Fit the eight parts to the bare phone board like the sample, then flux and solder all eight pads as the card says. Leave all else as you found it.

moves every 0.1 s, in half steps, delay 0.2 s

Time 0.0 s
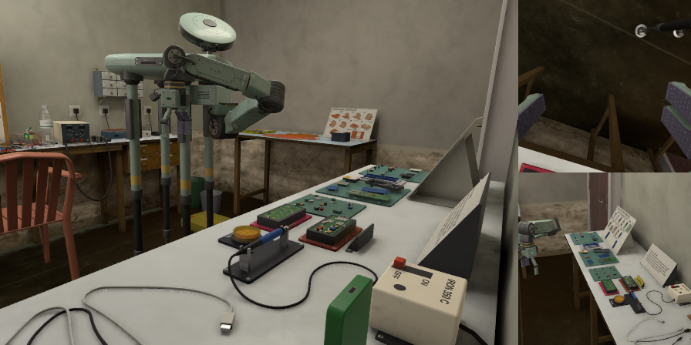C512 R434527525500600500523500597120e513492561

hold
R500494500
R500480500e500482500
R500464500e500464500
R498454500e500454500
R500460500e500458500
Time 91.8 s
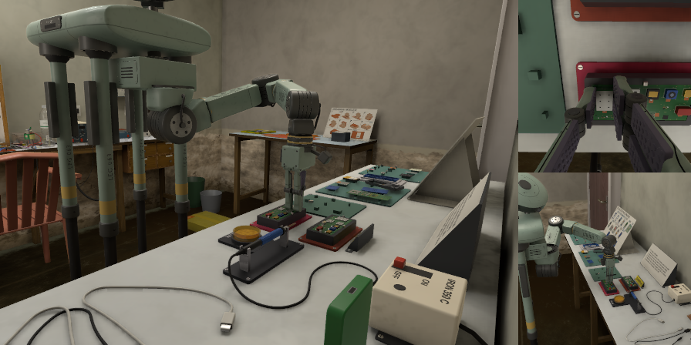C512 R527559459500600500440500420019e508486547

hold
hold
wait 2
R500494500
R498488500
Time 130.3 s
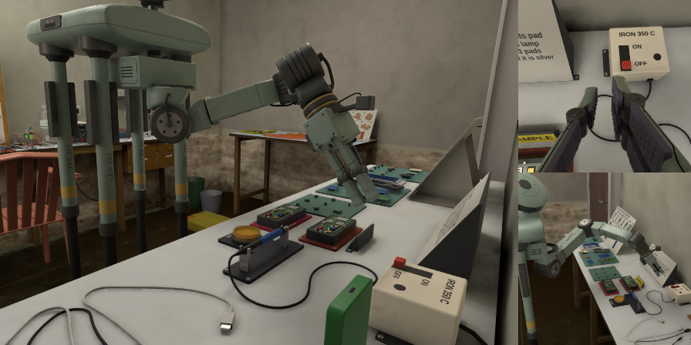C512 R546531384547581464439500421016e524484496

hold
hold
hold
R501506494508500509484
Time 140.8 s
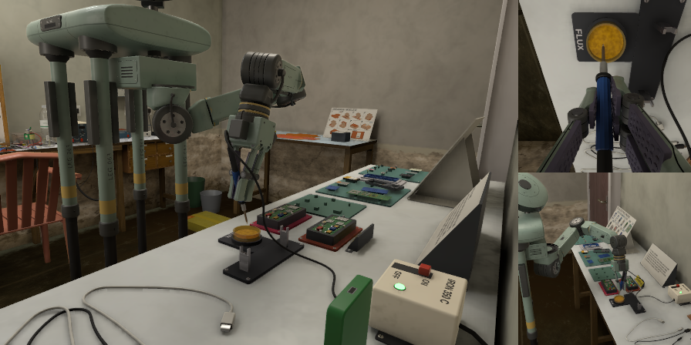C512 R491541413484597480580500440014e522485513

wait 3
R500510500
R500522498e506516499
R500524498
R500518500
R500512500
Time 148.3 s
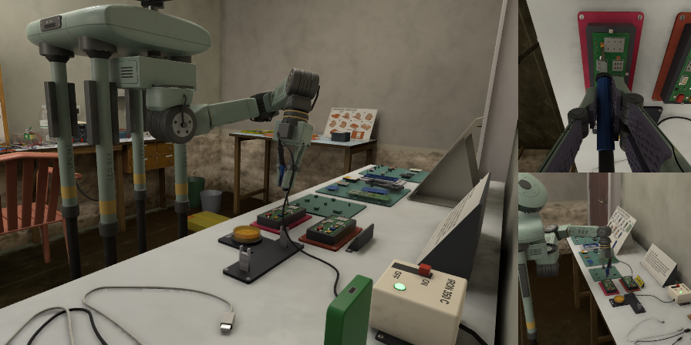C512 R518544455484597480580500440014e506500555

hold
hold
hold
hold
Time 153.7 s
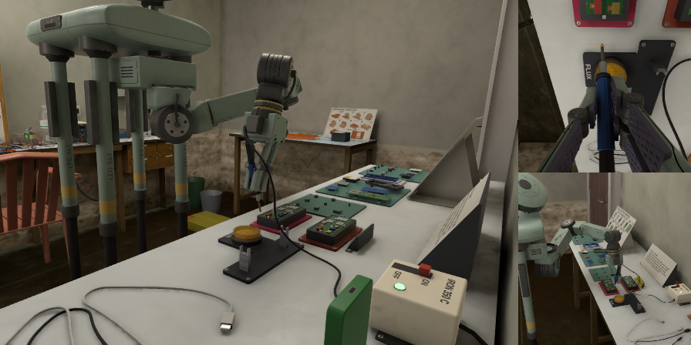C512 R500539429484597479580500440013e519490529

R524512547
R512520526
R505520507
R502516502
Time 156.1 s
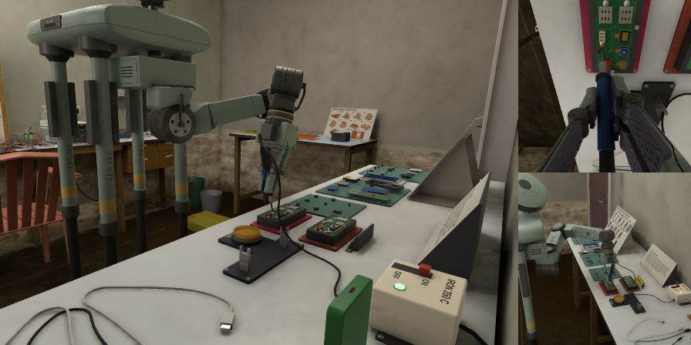C512 R507544443484597480580501440013e513497545

R520482497
R536492494
R530506495
R512516498
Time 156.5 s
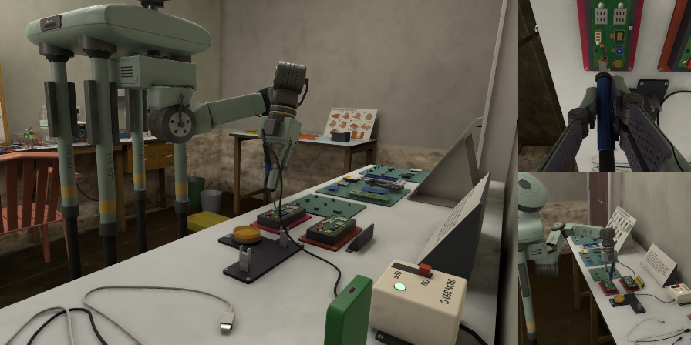C512 R509542443484597480580500440013e513496545

R500516500
R498512500
R500506500
hold
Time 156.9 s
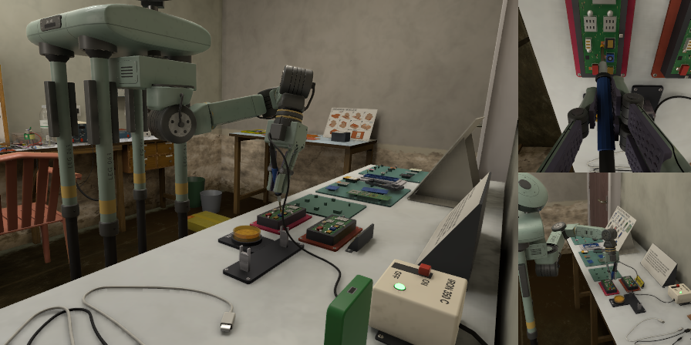C512 R512544442484597480580500440013e513497544

hold
hold
hold
hold
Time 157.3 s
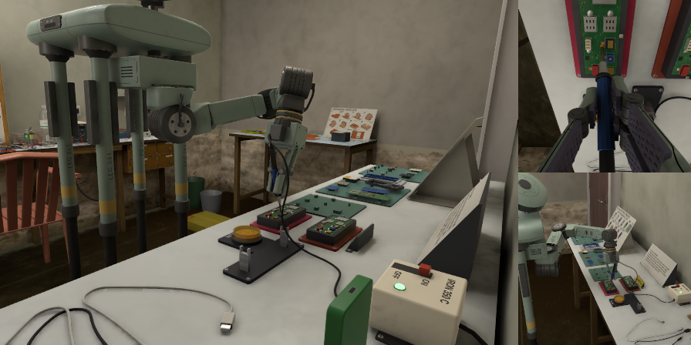C512 R512544442484597480580500440013e513497544

hold
hold
hold
hold
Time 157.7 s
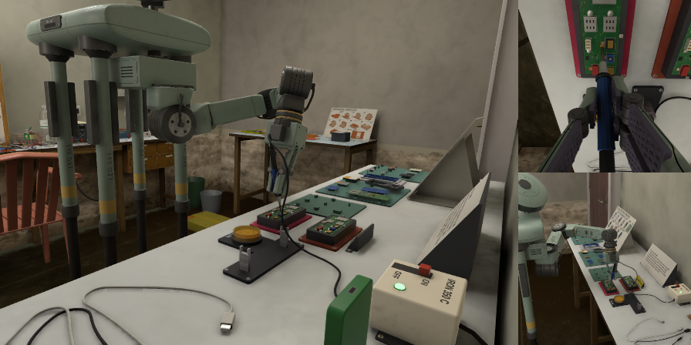C512 R512544442484597480580500440013e513497544

hold
hold
hold
R500490500
R499480496
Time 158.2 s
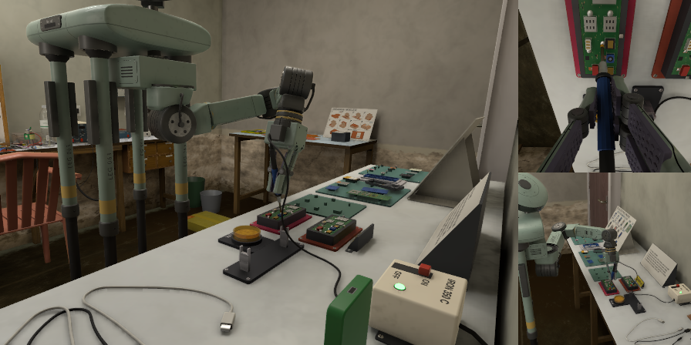C512 R512544442484597480580500440013e513497544

R489480483
R481492471
R484508476e513504480
R494516491
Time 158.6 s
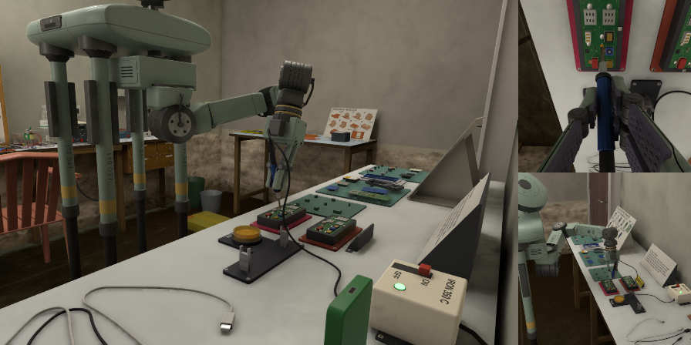C512 R511541440484597480580500440013e514495543

R500516500
R500512500
R500508500
hold
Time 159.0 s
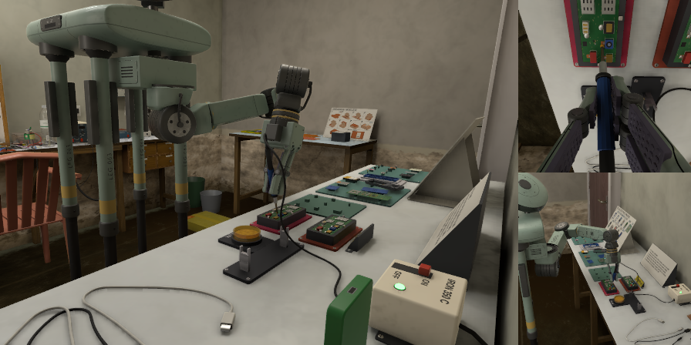C512 R509544438484597480580501440013e516496540

hold
hold
hold
hold
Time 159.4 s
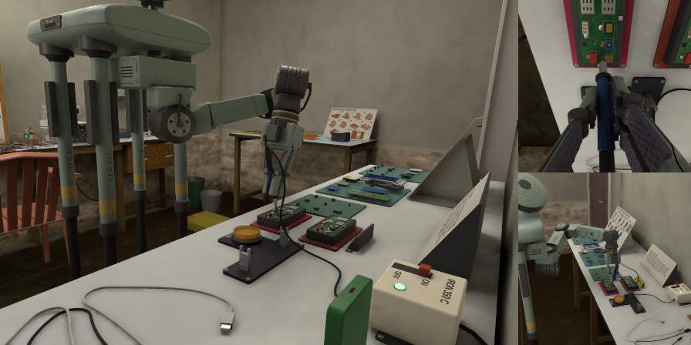C512 R509544438484597480580500440013e516496540

hold
hold
hold
hold
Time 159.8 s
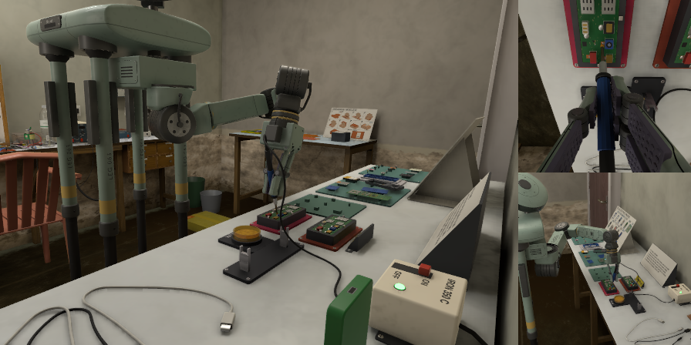C512 R509544438484597480580500440013e516496540

hold
hold
hold
R500488500
R497476494
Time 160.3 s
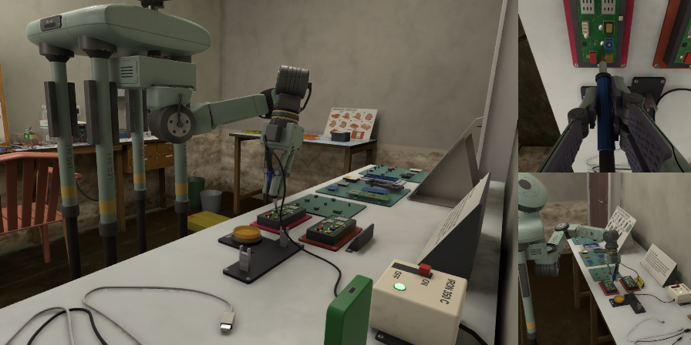C512 R509544438484597480580500440013e516496540

R482472475
R461480449
R445488424
R437496411e529476406
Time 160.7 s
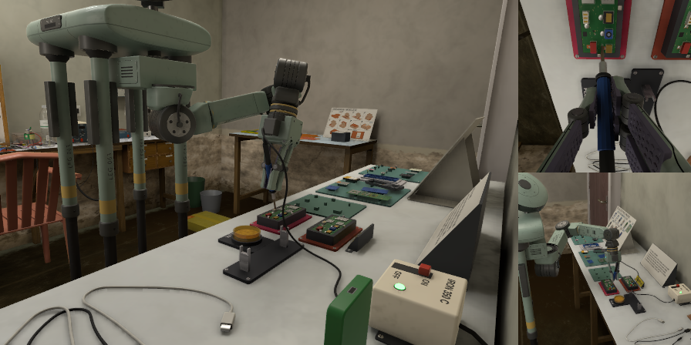C512 R507540435484597480580500440013e516494538

R437506413
R446514426
R464522453
R485530480
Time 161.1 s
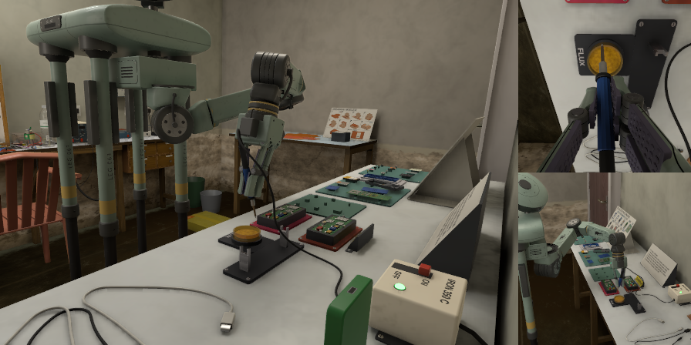C512 R495540417484597480580501440013e522488519

R497528496
R500518502
R500508502
hold
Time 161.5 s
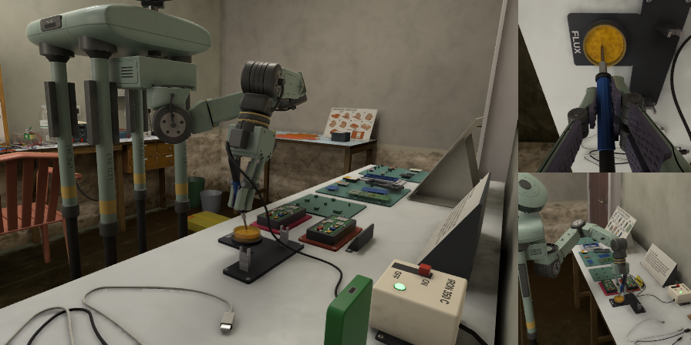C512 R491546412484597480580501440013e524488512

hold
R500490500
R502476502
R508468515
R515468532
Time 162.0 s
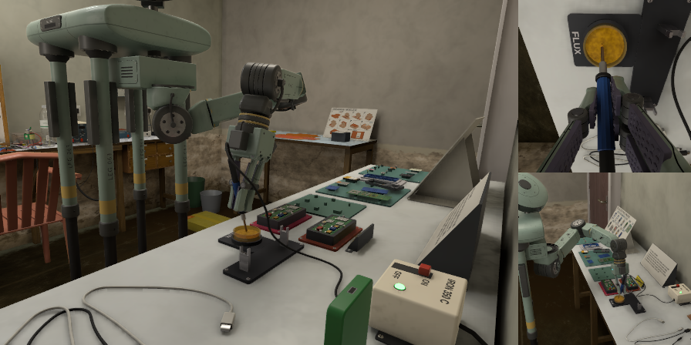C512 R491545413484597480580500440013e523488513

R528480562e487512569
R538492583e482528592
R541500591
R537502581
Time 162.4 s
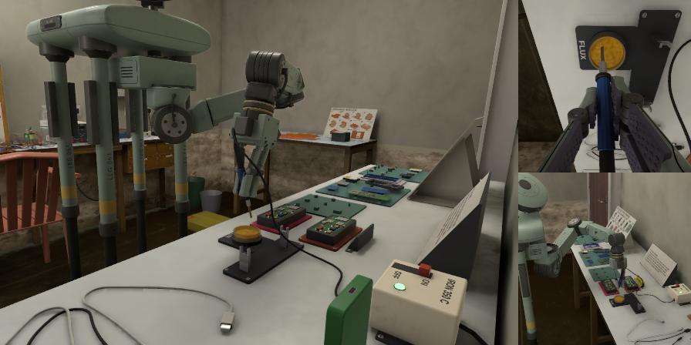C512 R495539419485597480580500440013e521488521

R525512557
R513520530
R506522511
R503516504
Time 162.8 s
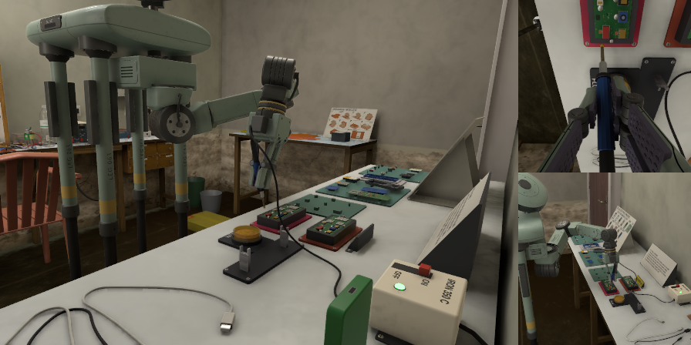C512 R502540436484596479580500440013e516493538

R500512500
R498512500
hold
hold
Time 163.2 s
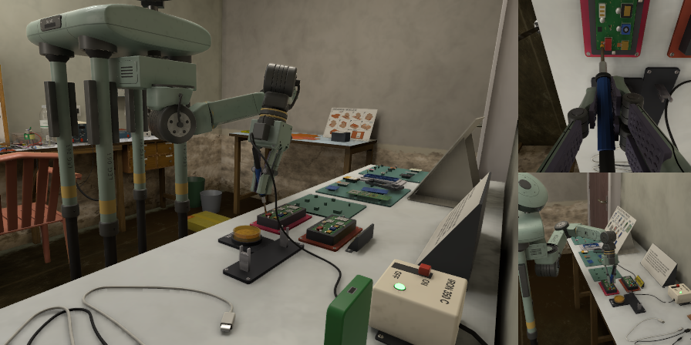C512 R502544437484597480580500440013e515495540

hold
hold
hold
hold
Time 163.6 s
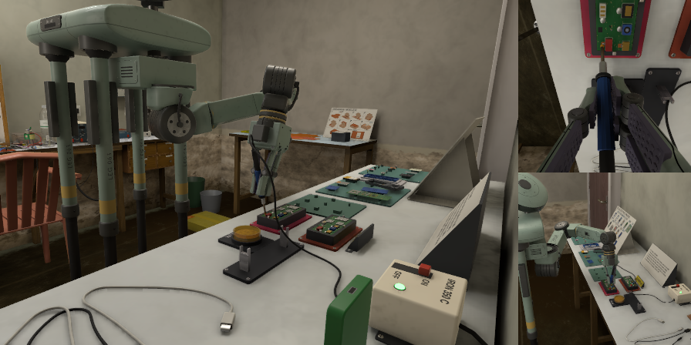C512 R502544437485597480580500440013e515495540

hold
hold
hold
hold
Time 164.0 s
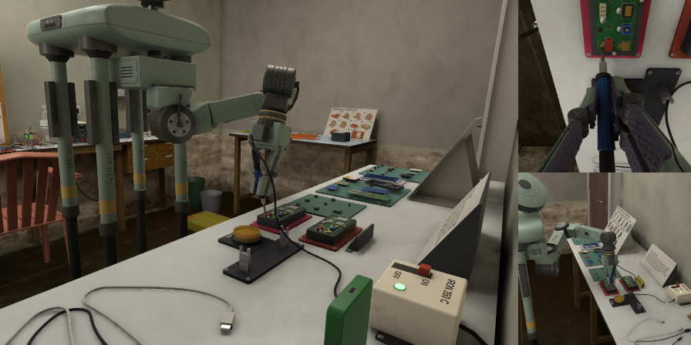C512 R502544437485597480580500440013e515495540

hold
hold
hold
hold
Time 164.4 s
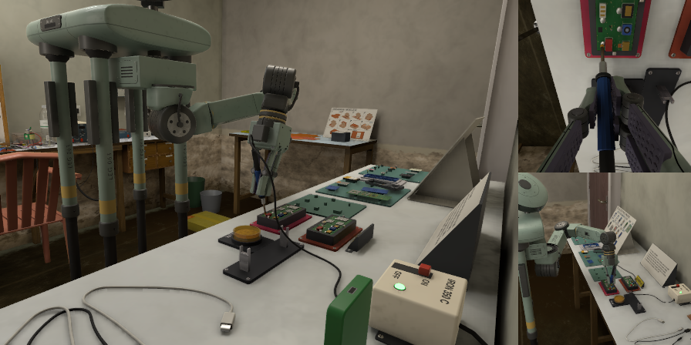C512 R502544437485597480580500440013e515495540

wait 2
R500490500
R503478495
R518482483
R530494471
R525508478
R509514492
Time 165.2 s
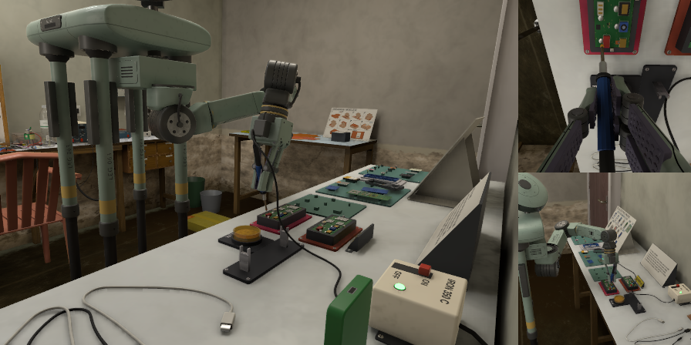C512 R503542436484597480580500440013e516493538

R500514500
R500512500
hold
R500504500
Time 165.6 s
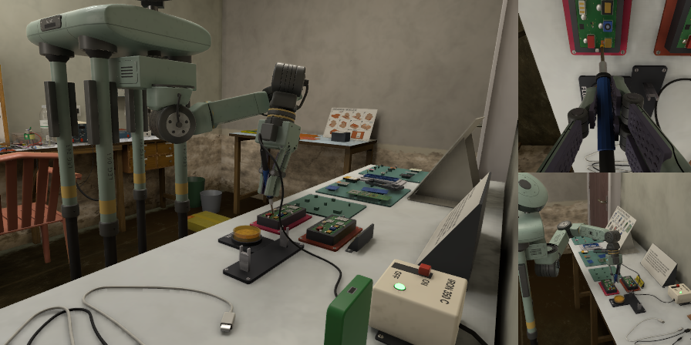C512 R507544433484597480580500440013e517494536

hold
hold
hold
hold
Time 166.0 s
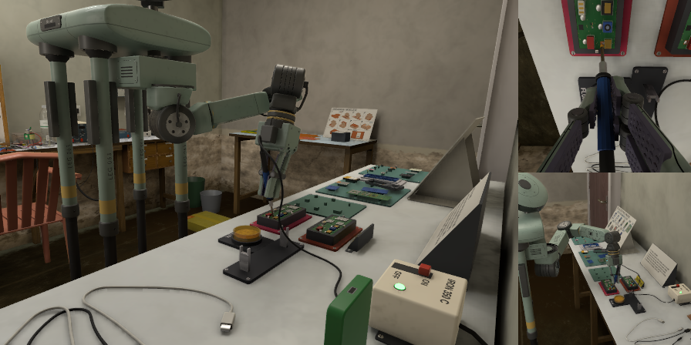C512 R507544433484597480580500440013e517494535

hold
hold
hold
hold
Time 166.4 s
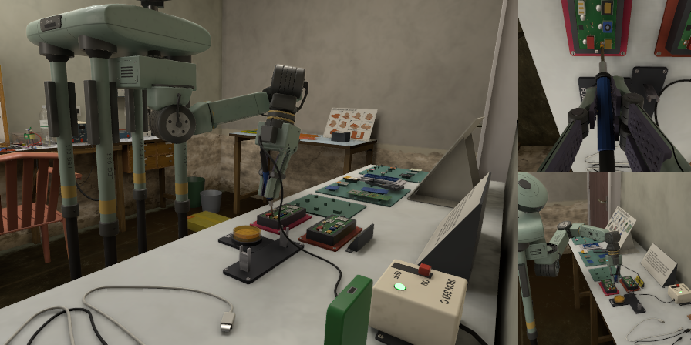C512 R507544433484597480580500440013e517494535

hold
hold
hold
R500488500
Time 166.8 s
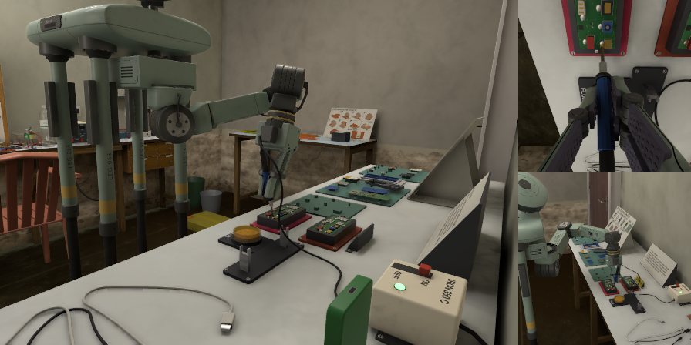C512 R507544433484597480580500440013e517494535

R500472500
R499458496504500497500e502480486
R498456488509500492500
R497472468521502482500
R496494452534502474500
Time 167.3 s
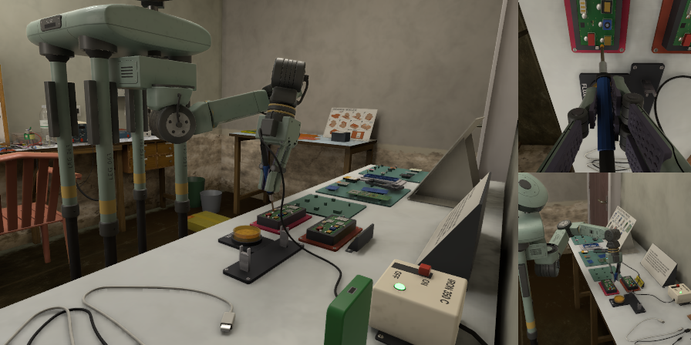C512 R507538433486597481580500440013e518490533

R497510446542502469500e517442351
R497518446541502465500e511464342
R498522448541502465500e495468345
R500524449541502465500
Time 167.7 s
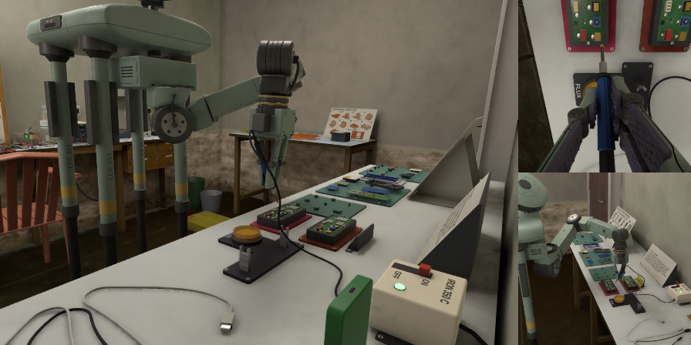C512 R506537425500600502579501439013e520478513

R503526453539502467500
R505530457539502465500
R505532459539504465500
R506532461541504465500e450514368
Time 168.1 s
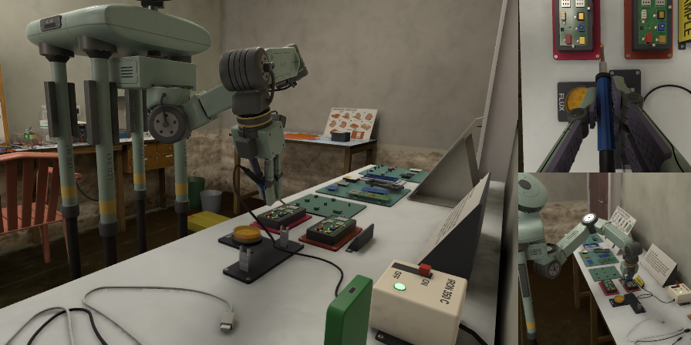C512 R506542414523592532579501439013e517473481

R508540464539502465500
R511546470537502468500e452542390
R509548482525502480500e468540426
R505544491513502490500
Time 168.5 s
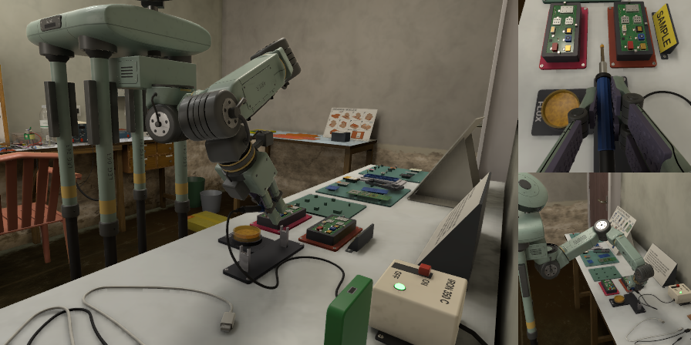C512 R508549406544571556578500438013e508476453

R502526500
R500510500
hold
hold
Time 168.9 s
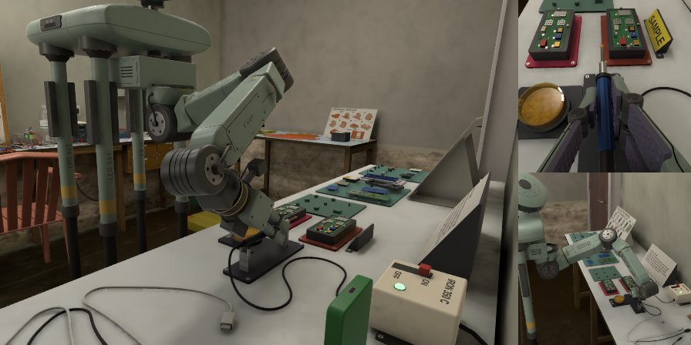C512 R509557404551559563578500437013e504483442

R498508500
R498514500e491496491
R498516500e486490490
R500510500500500500500e489490492
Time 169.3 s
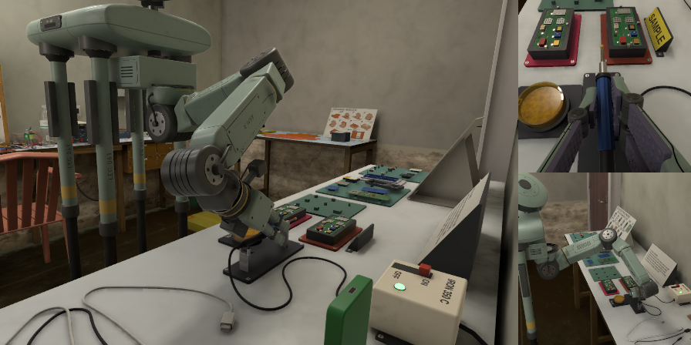C512 R509558403551559563578500437013e504483442

R500508500
hold
R500504500
hold
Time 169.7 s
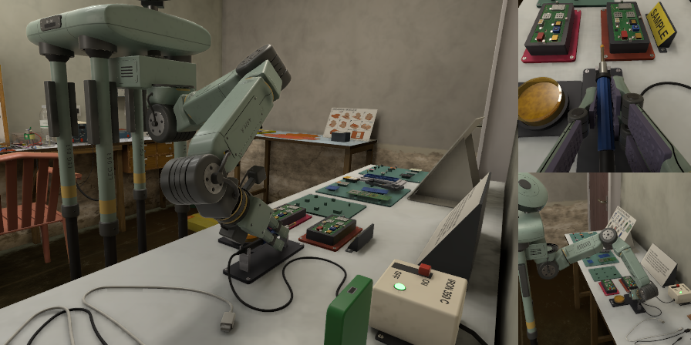C512 R509560403551559563578500437013e502482441

hold
R500502500500500500520
hold
hold
hold
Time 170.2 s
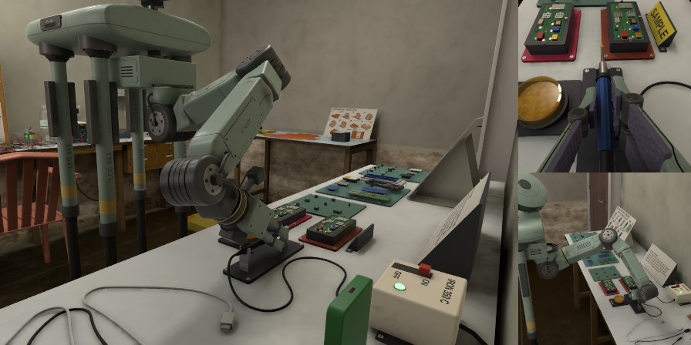C512 R509560403551558563578500437014e502482440

hold
hold
hold
R500498500
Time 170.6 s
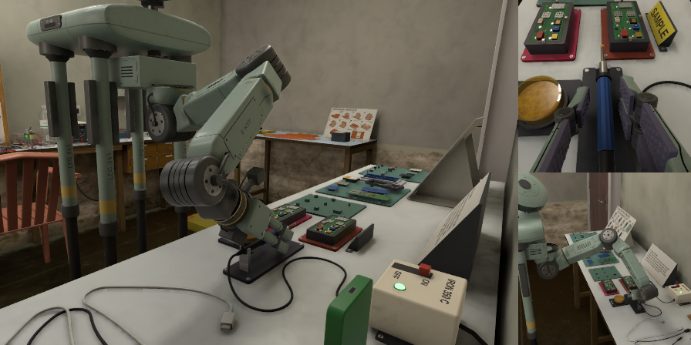C512 R509560403551558563578500437034e502482441

R500490500
R500476500
R500464500
R500454500
R500462500
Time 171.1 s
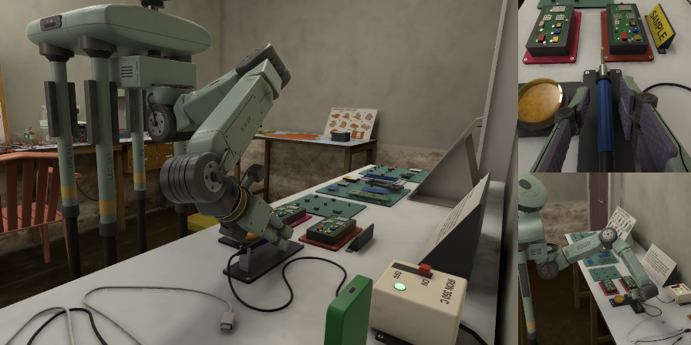C512 R509558403551558563578500437034e502481441

R500478500
hold
hold
R500486500500500500467
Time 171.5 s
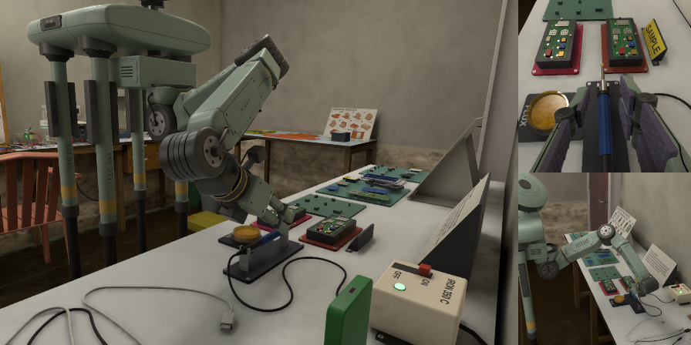C512 R509551403551558563578500437034e501476443

R504470497500502500500
R513448490496510503500
R527438479495520505500
R549450462490538512500
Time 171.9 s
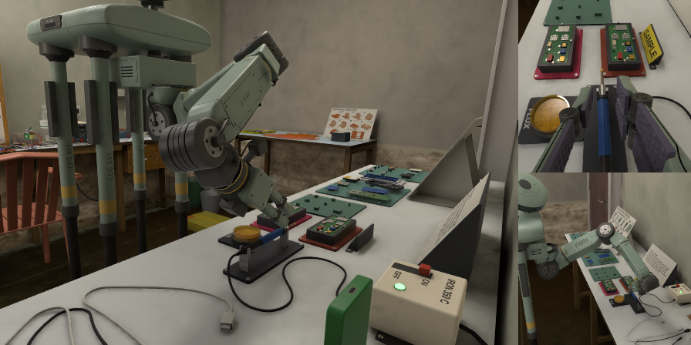C512 R510547403552559562577500436023e501475444

R564476447486552516500
R575492439487560518500e543508554
R577498437489562520500e566544558
R575504439491560522500e570562560
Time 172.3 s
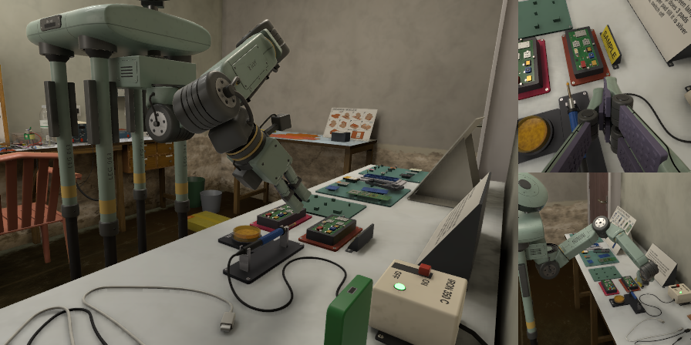C512 R522538393562569537550501414000e504468454

R575504439492562524500e558554556
R577502437494564523500e551558551
R575500437498562523500e539554538
R575504439500562522500
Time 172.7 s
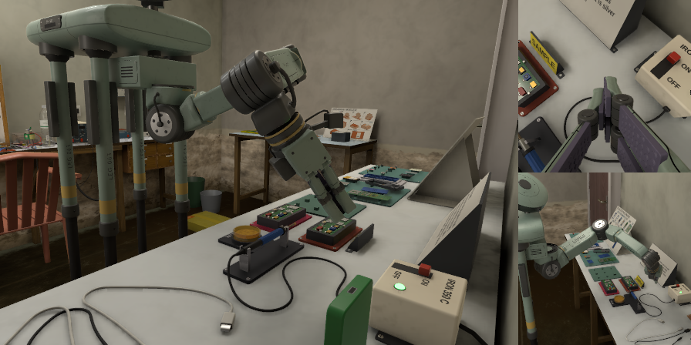C512 R536538382560580509514501401000e514477463

R575504437502562524500
R573502440506562523500
R571504440507560521500
R566512445507550517500
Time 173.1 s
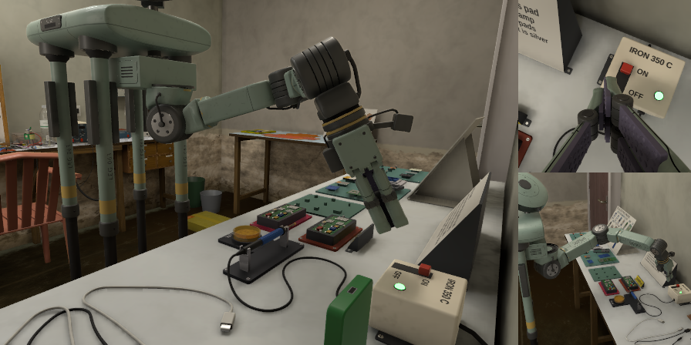C512 R552538369544589487471501404000e520487468

R561518450506540513500
R543524463503524506500
R528524475
R514516488
